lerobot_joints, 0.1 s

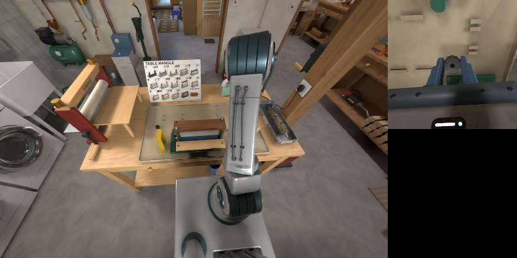R joints -4 32 -30 118 28 36 -138, 474 -148 105, 1 0 -100, -100 -6 -1, 28. Torso joints 599. Base. Camera -3 145 740, 59 -4 -81, -7 -100 0
{"j1.pos": -4.4, "j2.pos": 32.4, "j3.pos": -29.7, "j4.pos": 118.4, "j5.pos": 27.8, "j6.pos": 35.7, "j7.pos": -137.7, "grip.pos": 25, "t1.pos": 598.6, "forward.pos": 0.0, "left.pos": 0.0, "turn_left.pos": 0.0}

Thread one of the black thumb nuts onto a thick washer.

{"j1.pos": -8.4, "j2.pos": 25.2, "j3.pos": -31.3, "j4.pos": 119.3, "j5.pos": 20.7, "j6.pos": 40.4, "j7.pos": -137.7, "grip.pos": 0, "t1.pos": 598.6, "forward.pos": 0.0, "left.pos": 0.2, "turn_left.pos": 0.0}
